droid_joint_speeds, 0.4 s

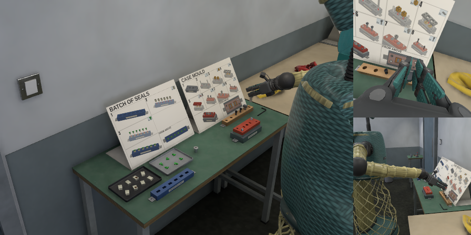R joints 82 61 79 112 26 34 66, 839 -250 150, 79 29 -54, 35 -94 0, 12. Torso joints 705. Base. Camera -655 904 1058, 78 -37 -50, -43 -90 0

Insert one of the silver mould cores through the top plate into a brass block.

[-0.15, 0.04, 0.12, 0.50, -0.28, 0.45, 0.26, 1.00, -0.001, 0.000, 0.000, 0.000]
